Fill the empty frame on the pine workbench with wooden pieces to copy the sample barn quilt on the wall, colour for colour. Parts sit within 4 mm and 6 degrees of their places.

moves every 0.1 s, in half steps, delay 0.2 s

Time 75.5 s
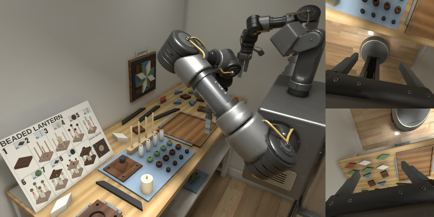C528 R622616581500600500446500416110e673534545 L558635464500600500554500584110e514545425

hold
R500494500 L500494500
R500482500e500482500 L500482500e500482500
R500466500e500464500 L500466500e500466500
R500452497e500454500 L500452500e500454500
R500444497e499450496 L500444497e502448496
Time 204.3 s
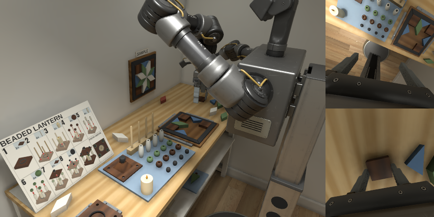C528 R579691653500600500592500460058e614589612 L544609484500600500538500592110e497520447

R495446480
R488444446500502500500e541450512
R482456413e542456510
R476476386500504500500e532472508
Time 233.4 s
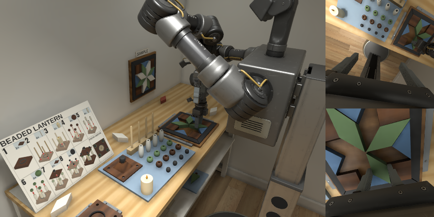C528 R559688551500600500555500584047e583589598 L544609484500600500538500592110e498520447

R500496500
R503480506500502500500
R508462514500506500500
R527462541500522500500
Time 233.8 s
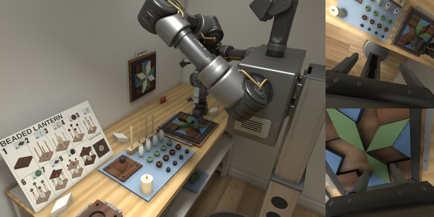C528 R560686551500600500555500583055e583588599 L544609484500600500538500592110e498520447

R544472568500536500500e580470549
R561486593500548500500e611474558
R569494605500554500500
R571500606500558500500
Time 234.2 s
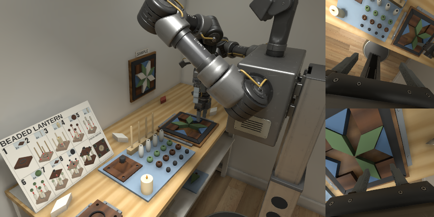C528 R566680561500600500569500572055e592583604 L544609484500600500538500592110e497520447

R568500606500558500500
R569500608500558500500
R571498609500556500500
R571498609500556500500e615490503
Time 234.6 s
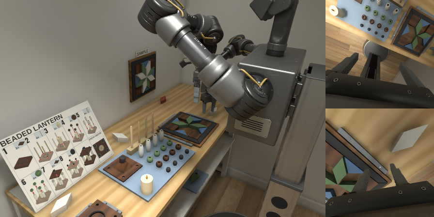C528 R582680586500600500594500534055e626580615 L544609484500600500538500592110e497520447

R571500609500558500500e601488497
R571500606501558499500
R569500605501556499500
R569500608501556499500
